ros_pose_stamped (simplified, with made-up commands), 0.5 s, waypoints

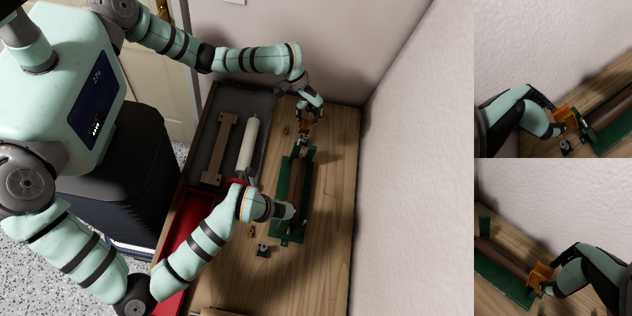R 537 -88 980, 1 27 -96, 100 -4 0, 14, tips 13 21 104, 13 57 105, 6 38 53. L 574 189 1012, -1 -26 -97, -100 4 -1, 14, tips 13 -22 104, 12 -58 105, 5 -38 53. Base. Camera 454 -355 1795, -7 44 -90, 98 19 2
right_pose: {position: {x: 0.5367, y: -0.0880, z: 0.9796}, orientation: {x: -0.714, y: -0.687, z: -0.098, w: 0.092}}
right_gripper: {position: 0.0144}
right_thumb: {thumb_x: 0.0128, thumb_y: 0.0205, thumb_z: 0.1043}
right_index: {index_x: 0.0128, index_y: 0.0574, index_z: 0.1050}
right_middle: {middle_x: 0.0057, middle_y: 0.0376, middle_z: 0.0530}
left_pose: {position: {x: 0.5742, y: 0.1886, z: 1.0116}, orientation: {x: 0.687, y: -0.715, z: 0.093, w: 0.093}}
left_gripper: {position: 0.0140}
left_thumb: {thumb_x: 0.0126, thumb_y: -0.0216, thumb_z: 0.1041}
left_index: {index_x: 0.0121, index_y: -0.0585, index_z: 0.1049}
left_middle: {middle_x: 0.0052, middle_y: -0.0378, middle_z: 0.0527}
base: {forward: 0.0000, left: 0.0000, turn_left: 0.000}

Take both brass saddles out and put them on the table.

right_pose: {position: {x: 0.4895, y: -0.0603, z: 0.8967}, orientation: {x: -0.705, y: -0.681, z: -0.141, w: 0.138}}
right_gripper: {position: 0.0001}
right_thumb: {thumb_x: 0.0150, thumb_y: 0.0414, thumb_z: 0.0979}
right_index: {index_x: 0.0163, index_y: 0.0366, index_z: 0.0987}
right_middle: {middle_x: 0.0057, middle_y: 0.0372, middle_z: 0.0533}
left_pose: {position: {x: 0.5391, y: 0.2221, z: 0.9073}, orientation: {x: 0.680, y: -0.708, z: 0.134, w: 0.140}}
left_gripper: {position: 0.0000}
left_thumb: {thumb_x: 0.0136, thumb_y: -0.0426, thumb_z: 0.0971}
left_index: {index_x: 0.0154, index_y: -0.0382, index_z: 0.0984}
left_middle: {middle_x: 0.0052, middle_y: -0.0373, middle_z: 0.0534}
base: {forward: 0.0001, left: 0.0000, turn_left: 0.000}
